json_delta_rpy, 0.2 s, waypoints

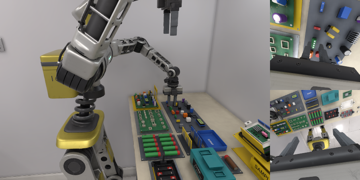R 339 -37 497, 0 0 -100, 0 -100 0, 110. L 446 303 43, 0 0 -100, 100 5 0, 25. Base. Camera 197 -693 523, 2 94 -35, 100 -3 -3

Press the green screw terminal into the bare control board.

{"right": {"position": {"x": -0.1, "y": 0.0, "z": 0.1}}, "left": {"position": {"x": -3.3, "y": -1.4, "z": -3.0}, "rotation": {"roll": -0.2, "pitch": -0.1, "yaw": -0.1}}, "base": {"forward": -0.2, "left": 0.0, "turn_left": 0.0}}
